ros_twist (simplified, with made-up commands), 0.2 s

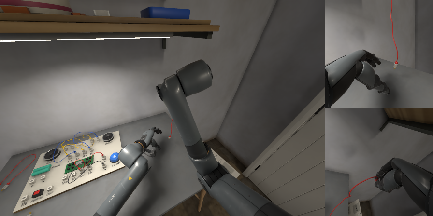R 571 -95 1230, 37 -10 -92, 92 -12 38, 0, tips 16 42 123, 24 57 124, 6 48 121, -14 43 57. L 539 24 949, 34 -50 -80, -92 -1 -38, 74, tips 17 -1 125, 28 -91 125, 6 -92 124, -13 -40 67. Base. Head 0 36. Camera 137 1 1469, 81 0 -59, 0 -100 0

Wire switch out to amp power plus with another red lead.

right_twist: {linear: {x: 0.001, y: 0.000, z: -0.002}, angular: {x: 0.00, y: 0.00, z: 0.00}}
right_gripper: {position: 0.000}
right_thumb: {thumb_x: 0.000, thumb_y: 0.000, thumb_z: 0.000}
right_index: {index_x: 0.000, index_y: 0.000, index_z: 0.000}
right_middle: {middle_x: 0.000, middle_y: 0.000, middle_z: 0.000}
right_ring: {ring_x: 0.000, ring_y: 0.000, ring_z: 0.000}
left_twist: {linear: {x: 0.087, y: -0.060, z: 0.041}, angular: {x: 0.58, y: 0.37, z: -0.74}}
left_gripper: {position: 0.063}
left_thumb: {thumb_x: 0.000, thumb_y: -0.010, thumb_z: -0.001}
left_index: {index_x: -0.005, index_y: 0.046, index_z: 0.001}
left_middle: {middle_x: 0.000, middle_y: 0.040, middle_z: 0.000}
left_ring: {ring_x: 0.000, ring_y: 0.000, ring_z: 0.000}
cmd_vel: {linear: {x: 0.000, y: 0.000}, angular: {z: 0.00}}
head: {pan: 0.00, tilt: 0.00}
